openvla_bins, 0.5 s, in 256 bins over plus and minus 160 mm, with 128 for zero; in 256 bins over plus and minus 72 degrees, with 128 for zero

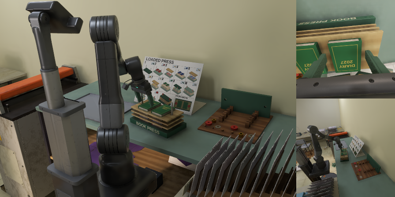R -14 18 1582, 25 82 52, -69 -23 69, 83. Base. Camera 760, -7 -92 -39

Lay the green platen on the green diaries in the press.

176 88 113 136 149 139 207 128 128 128
